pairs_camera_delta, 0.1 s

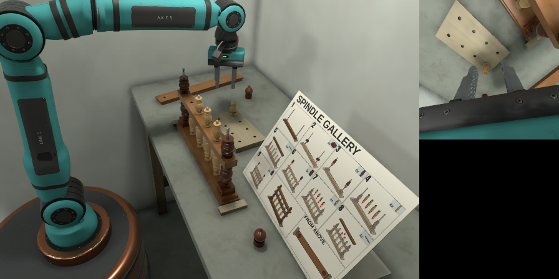R 52 -184 1104, 0 79 61, -99 -9 11, 41. Camera 718, 0 -79 -61

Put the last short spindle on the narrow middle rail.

position x=+30 y=+6 z=+67 rotation rx=+0.4 ry=+0.1 rz=-0.2
